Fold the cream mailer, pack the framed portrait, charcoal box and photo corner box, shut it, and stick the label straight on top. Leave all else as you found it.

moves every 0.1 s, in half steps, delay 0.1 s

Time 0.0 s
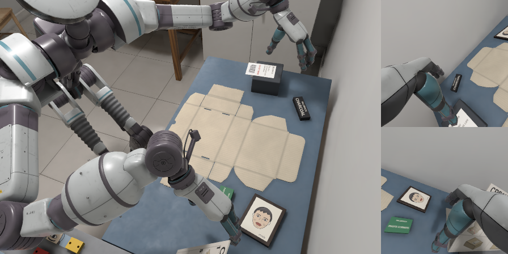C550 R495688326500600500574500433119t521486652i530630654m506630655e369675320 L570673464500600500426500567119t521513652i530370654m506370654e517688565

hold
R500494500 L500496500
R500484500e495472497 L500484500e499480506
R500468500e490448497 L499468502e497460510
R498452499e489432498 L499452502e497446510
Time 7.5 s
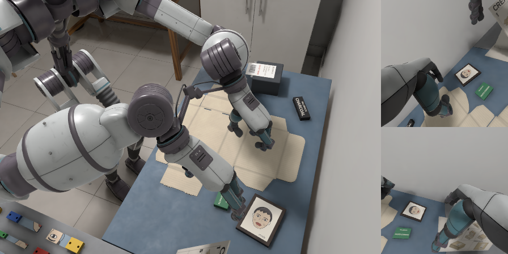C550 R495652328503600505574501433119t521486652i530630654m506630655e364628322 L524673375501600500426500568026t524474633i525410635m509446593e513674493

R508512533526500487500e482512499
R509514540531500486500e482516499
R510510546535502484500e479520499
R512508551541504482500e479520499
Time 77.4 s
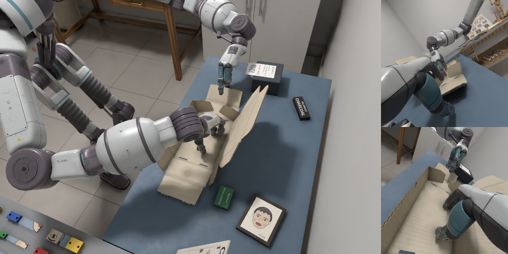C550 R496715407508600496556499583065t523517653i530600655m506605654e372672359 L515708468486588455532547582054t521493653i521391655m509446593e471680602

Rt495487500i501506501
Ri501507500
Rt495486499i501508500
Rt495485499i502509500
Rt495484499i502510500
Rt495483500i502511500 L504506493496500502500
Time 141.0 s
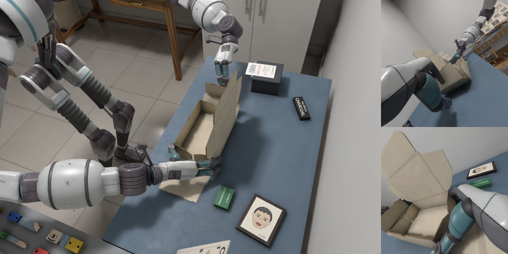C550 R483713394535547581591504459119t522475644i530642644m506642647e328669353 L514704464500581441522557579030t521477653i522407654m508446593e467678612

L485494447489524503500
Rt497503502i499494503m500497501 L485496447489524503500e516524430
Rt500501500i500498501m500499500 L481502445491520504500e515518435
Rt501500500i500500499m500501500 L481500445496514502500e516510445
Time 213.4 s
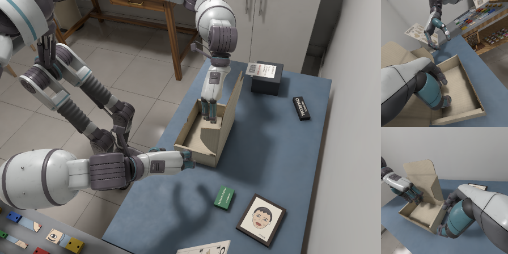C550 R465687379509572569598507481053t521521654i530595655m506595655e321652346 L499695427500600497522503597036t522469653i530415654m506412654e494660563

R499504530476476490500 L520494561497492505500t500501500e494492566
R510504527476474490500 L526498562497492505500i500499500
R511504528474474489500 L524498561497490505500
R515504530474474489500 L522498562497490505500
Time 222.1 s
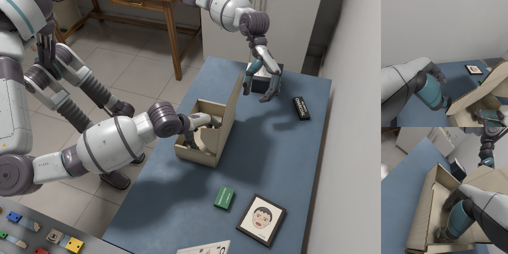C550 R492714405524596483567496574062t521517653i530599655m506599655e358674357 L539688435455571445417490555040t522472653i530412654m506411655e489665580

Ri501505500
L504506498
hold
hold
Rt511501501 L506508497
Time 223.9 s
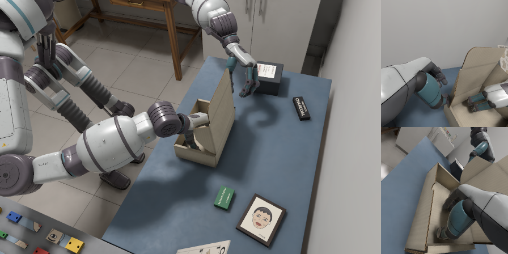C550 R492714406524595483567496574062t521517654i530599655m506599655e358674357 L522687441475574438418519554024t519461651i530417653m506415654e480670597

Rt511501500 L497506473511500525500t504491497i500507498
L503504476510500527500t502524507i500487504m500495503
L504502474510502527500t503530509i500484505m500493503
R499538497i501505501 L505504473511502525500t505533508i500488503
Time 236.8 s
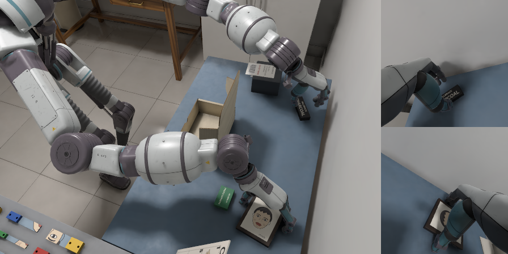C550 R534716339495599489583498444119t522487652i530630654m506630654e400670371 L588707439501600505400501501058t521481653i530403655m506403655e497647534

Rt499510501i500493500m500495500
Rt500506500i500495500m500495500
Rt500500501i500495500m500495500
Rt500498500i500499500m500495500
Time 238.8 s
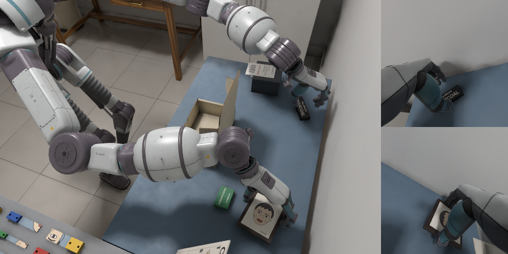C550 R534705339496599489583497444099t521498654i530617655m506617655e400668370 L588707439501600505400501501058t521481653i530403655m506403655e497647534

R455422513500484500500e455478462
R432454518500472500500e424494455
R414486524502466501500e404508455
R410496526502466501500
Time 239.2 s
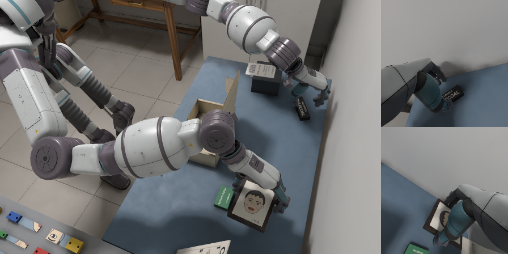C550 R524691342498599488589497455099t521498654i530617655m506617655e392663362 L588707439501600505400501501058t521481653i530403655m506403655e497647534

R411500529502464501500
R416500532502462501500
R414500531502462501500
R411502533502462501500
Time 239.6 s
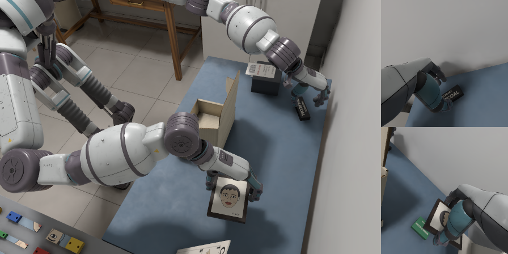C550 R507691348501599487598496479099t521498654i530617655m506617655e372665355 L588707439501600505400501501058t521481653i530403655m506403655e497647534

R406502533502462501500
R407500536502462501500e404472473
R408500534503462502500
R408500534503462502500
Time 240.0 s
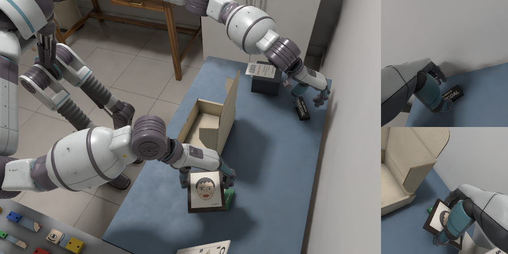C550 R488691355504599487600496505099t521498654i530617655m506617655e352662349 L588707439501600505400501501058t521481653i530403655m506403655e497647534

R407502536503462502500
R410502538502462501500
R422502542502462501500
R435500547502462501500
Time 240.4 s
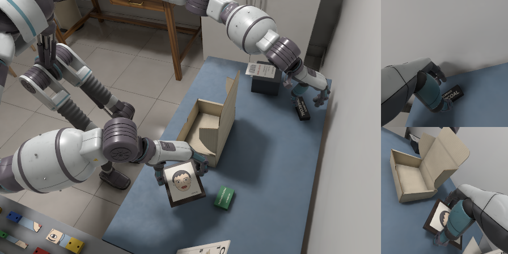C550 R470691362507599488595497531099t521498654i530617655m506617655e333655346 L588707439501600505400501501058t521481653i530403655m506403655e497647534

R453500556501462503500
R469502565501462503500t500529501
R487502573502462501500
R501502582502462501500
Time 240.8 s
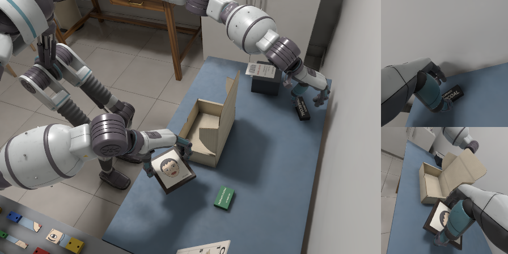C550 R462691374510599490583498555099t521498654i530617655m506617655e326650345 L588707439501600505400501501058t521481653i530403655m506403655e497647534

R514500590502462501500
R521500594502462501500e567536509
R527498592502462501500
R527500592502462501500
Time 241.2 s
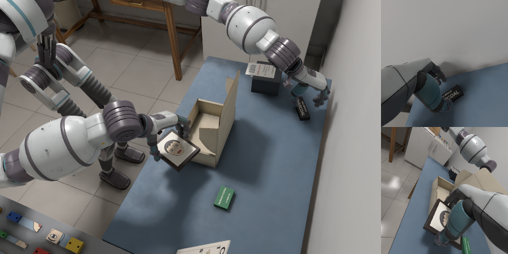C550 R464691392512599493566497575099t521498654i530617655m506617655e334657347 L588707439501600505400501501058t521481653i530403655m506403655e497647534

R528500591502462501500
R530500587500464500500
R540502575500472500500
R549508559500480500500
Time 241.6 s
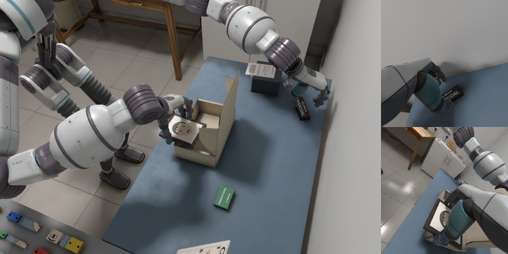C550 R470691410513599496544498590099t521498654i530617655m506617655e351664350 L588707439501600505400501501058t521481653i530403655m506403655e497647534

R558510539
R563512528
R565512520500500500500
R562512518
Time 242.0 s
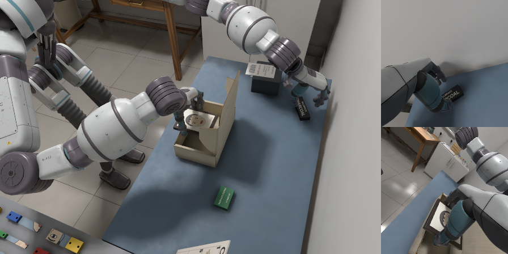C550 R482693418513599497538498592099t521498654i530617655m506617655e366670356 L588707439501600505400501501058t521481653i530403655m506403655e497647534

R541508510
hold
hold
hold
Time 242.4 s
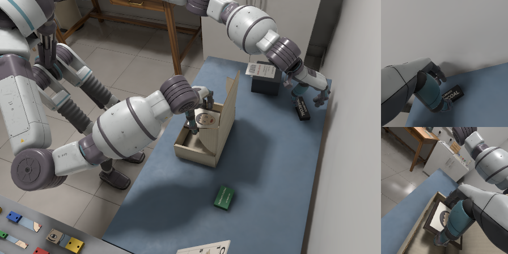C550 R489695420512599497538498592099t521498654i530617655m506617655e375672359 L588707439501600505400501501058t521481653i530403655m506403655e497647534

hold
R500526500
R503554499e488514505
R500570500
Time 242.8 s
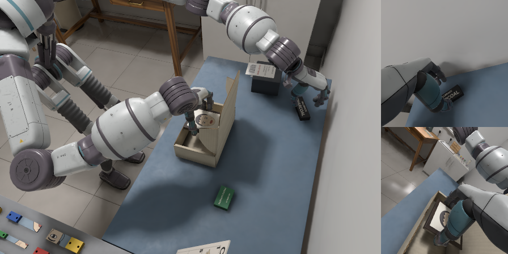C550 R489698420513599497538498592099t521498654i530617655m506617655e374672359 L588707439501600505400501501058t521481653i530403655m506403655e497647534

R502562497
R505554499
R509546496
R509536496
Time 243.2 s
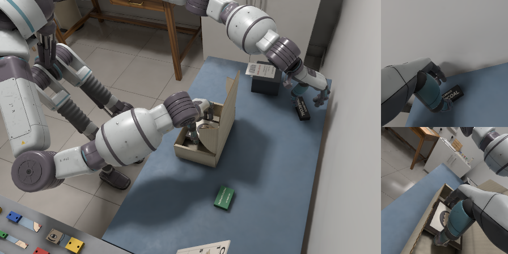C550 R490711419513599497538498592099t521498654i530617655m506617655e372676361 L588707439501600505400501501058t521481653i530403655m506403655e497647534

R506526497t501522501i499486501m500492500
R503510499t500507501i500495501m500497500
Rt500499500i500501500m500501500
hold
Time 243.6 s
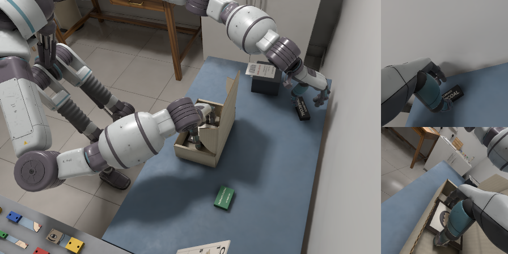C550 R491715419513599497538498592101t521497653i530617655m506618655e372678363 L588707439501600505400501501058t521481653i530403655m506403655e497647534

R500498500i500501500m500501500
Rt500500501i500501500m500501500
Rt500498500i500503500m500503500
Rt500494499i500504501m500508500
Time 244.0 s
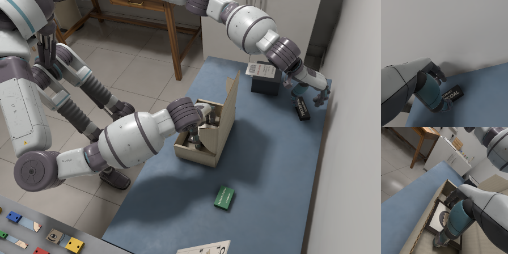C550 R491714419513599497538498592105t521494654i530620655m506619655e372678362 L588707439501600505400501501058t521481653i530403655m506403655e497647534

Rt500494499i500504501
Ri500504499
hold
R500482500i500503499
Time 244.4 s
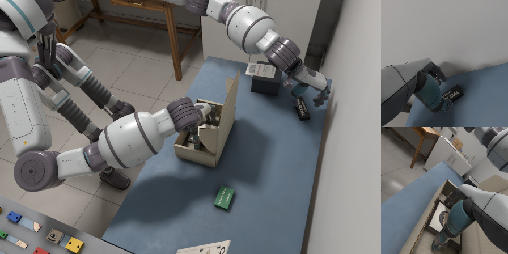C550 R491714419513599497538498592117t521489653i530625655m506627655e372678362 L588707439501600505400501501058t521481653i530403655m506403655e497647534

R500452500
R495424501
R486414508
R464418506
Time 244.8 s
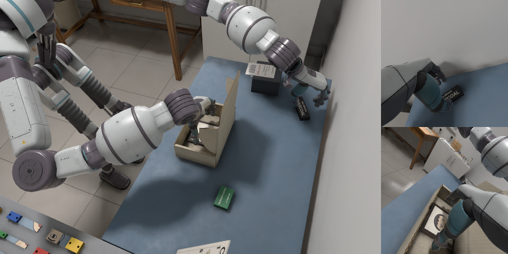C550 R490704419513599497538498592118t521488652i530627654m506627655e373675361 L588707439501600505400501501058t521481653i530403655m506403655e497647534

R437426500
R424444483502506501500t500506501i500495501m500497500e436466462
R430468461502516501500t500509501i500491501m500493500e422468463
R448488439503526502500t500511500i500489500m500490500e416472469
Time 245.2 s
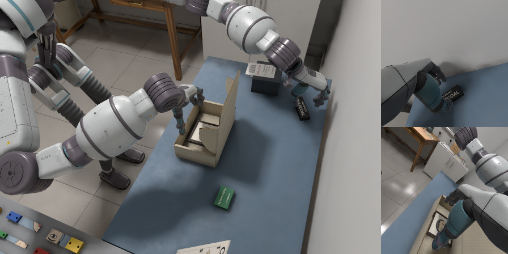C550 R478690418513599496541498591112t521492653i530624655m506625655e366669355 L588707439501600505400501501058t521481653i530403655m506403655e497647534

R463498429503532502500t500511500i500490500m500490500e418474474
R472502425503536502500t500510500i500491500m500490500
R473502424503538502500t500510500i500490500m500490500
R474502422502538501500t500510500i500490500m500489500
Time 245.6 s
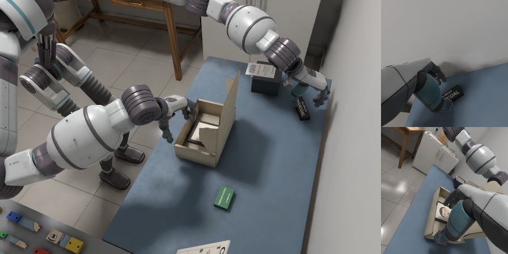C550 R470690404511599496561496579085t521506653i530610655m506612655e350664350 L588707439501600505400501501058t521481653i530403655m506403655e497647534

R472502421502538501500t500503500i500497500m500495500
R474502422502540501500t500503500i500497500m500495500
R478502424503540499500t500501500m500499500
R484502428503538499500t501510499i500493499m500496499
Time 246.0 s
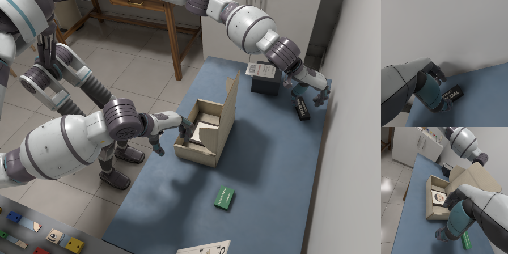C550 R465690388509599495580496560070t521512653i530603655m506603655e335657347 L588707439501600505400501501058t521481653i530403655m506403655e497647534

R494502431502538501500t500501500i500499500m500499500
R507500437502538501500t500505500i500497500m500497500
R519502444502538501500t500497500i500502500m499500500
R532500449502538501500
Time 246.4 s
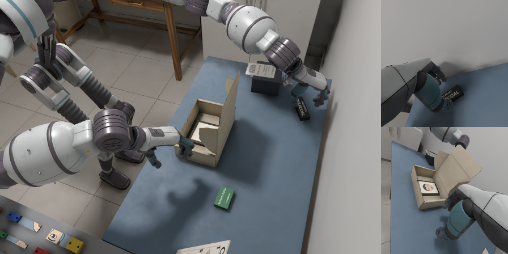C550 R465690374507600495593495536062t522517653i530599655m506601654e327653346 L588707439501600505400501501058t521481653i530403655m506403655e497647534

R545500455502538501500t500497500m500501500
R557500459502540501500i500501500
R567500465502540501500
R575498468500538500500e575530512
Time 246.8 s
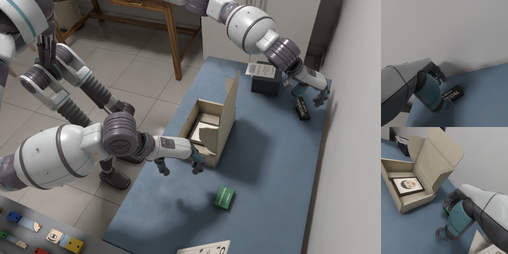C550 R474690365505600496599496509066t522515653i530601655m506601654e333656346 L588707439502600505400501501058t521481653i530403655m506403655e497647534

R578500470500538500500
R580498471500538500500
R579500472500540500500
R575502472500540500500
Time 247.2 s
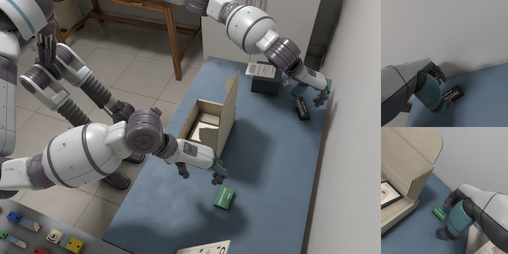C550 R489690358503600497598496482066t521514653i530601655m506601654e349663349 L588707439501600505400501501058t521481653i530403655m506403655e497647534

R568508475500538500500
R556522480500530500500
R543542486500518500500
R526560492
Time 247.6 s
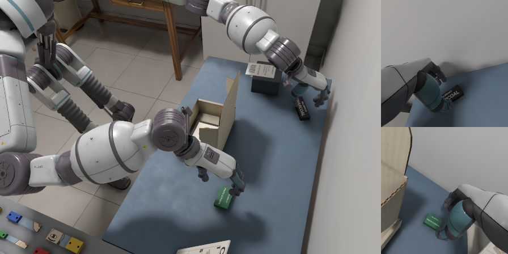C550 R502693353502600499591498459067t521514653i530601655m506601654e364667354 L588707439501600505400501501058t521481653i530403655m506403655e497647534

R513568498498502499500e501520510
R502556501e494516506
R500530500
hold
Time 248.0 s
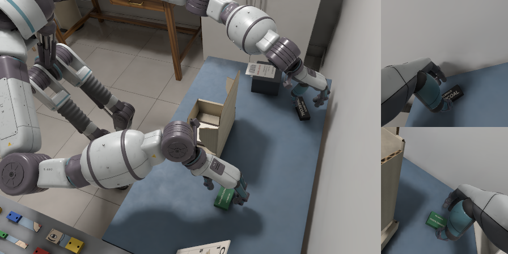C550 R504705353502600498590498457067t521514653i530601655m506601654e366672357 L588707439501600505400501501058t521481653i530403655m506403655e497647534

hold
R499500502
L500506500
L496526500500494500500
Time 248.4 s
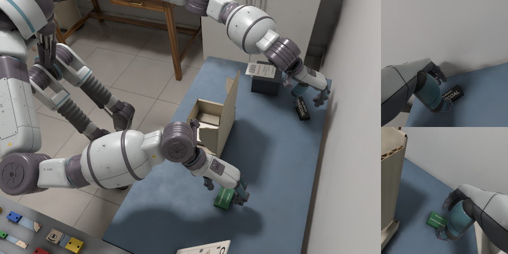C550 R504705353502600498590497457067t521514653i530601655m506601654e366672357 L588707439501600505400501501058t521481653i530403655m506403655e497647534

L492546502500490500500e492516490
L495552501500492500500e492516490
L500540500
L500526500
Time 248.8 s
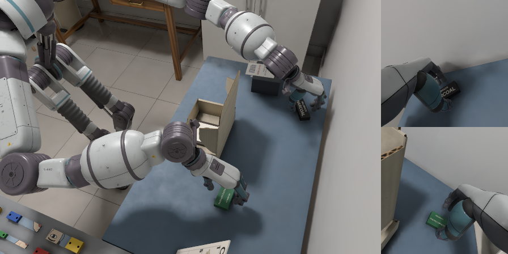C550 R504705353502600498590497457067t521514653i530601655m506601654e366672357 L587715439501600505400501496058t521481653i530403655m506403655e496650532

R500500500
hold
Lt500497500i500502500m500502500
Lt500494500i500506500m500505500
Lm500505500
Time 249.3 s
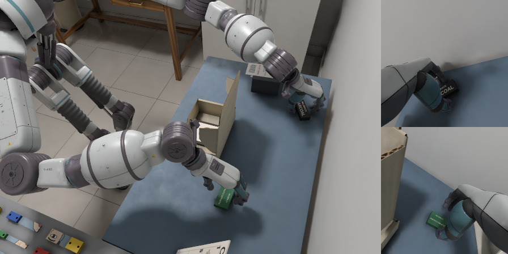C550 R504705353502600498590497457067t521514653i530601655m506601654e366672357 L587717439501600505400501496057t521481653i530403655m506403655e495651531

L500502500i500506500m500505500
Lt500496500i500506500m500505500
Lt500496500i500506500m500505500
Lt500496500i500506500m500505500
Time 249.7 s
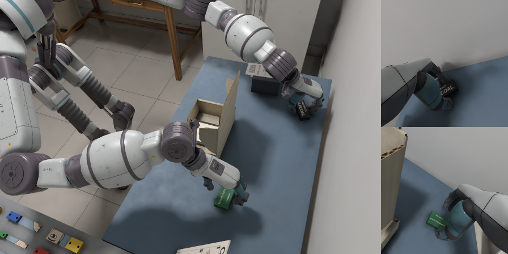C550 R504705353502600498590497457067t521514653i530601655m506601654e366672357 L587717439501600505400501497045t521476653i530411655m506410655e495651531

Lt500495500i500506500m500505500
Lt500495500i500507500m500505500
Lt500495500i500507500m500505500
Lt501499500i500502500m500505500
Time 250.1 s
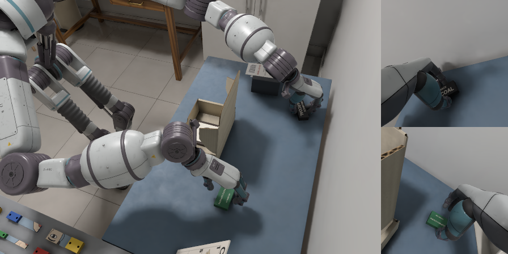C550 R504705353502600498590497457067t521514653i530601655m506601654e366672357 L587717439501600505400501497035t521473653i530419655m506417655e495651531

Lt501497500i500504499m500501500
Lt501492499i500506498m500501499
Lt501488498i500508498m500502499
Lt501485497i500509497m500503498
hold
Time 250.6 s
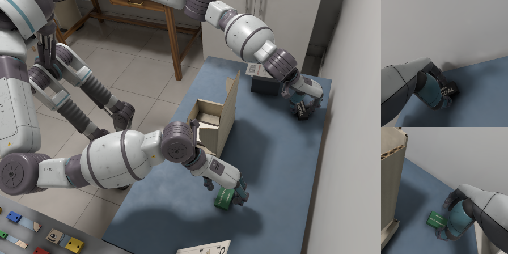C550 R504705353502600498590497457067t521514653i530601655m506601654e366672357 L587717439501600505400501496032t521472654i530421655m506419655e495651532

Li499510497m500504499
hold
Lt502486497
hold
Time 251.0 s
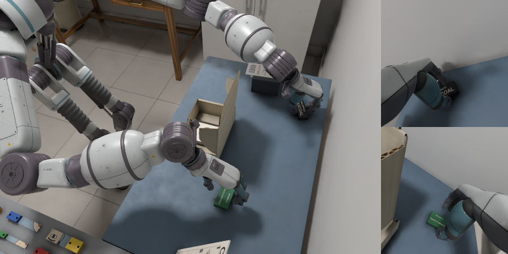C550 R504705353502600498590497457067t521514653i530601655m506601654e366672357 L587717439501600505400501496031t521472653i530421655m506419654e495651531

hold
L500456500
L499410502
L491382504e520450528
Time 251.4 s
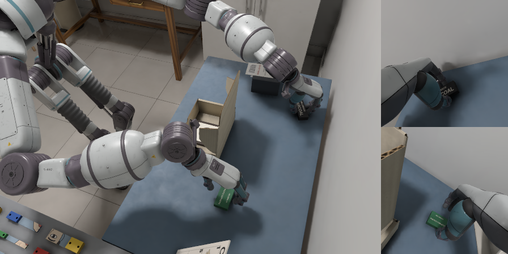C550 R504705353502600498590497457067t521514653i530601655m506601654e365672357 L587715439501600505400501496031t521471653i530421655m506419654e496651532

L476394514500504500500
L462424522500518500500
L450456529502530501500
L436486537502538501500
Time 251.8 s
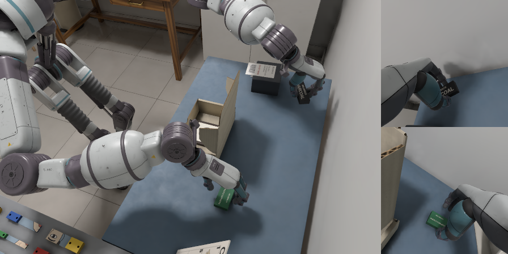C550 R504705353502600498590497457067t521514653i530601655m506601654e366672357 L583694441502600504400502501031t521471653i530421655m506419654e499643541

L424496541501540503500e500508607
L418500544499540502500e496506609
L416498543499540502500e493504603
L417502542501540503500e489506593
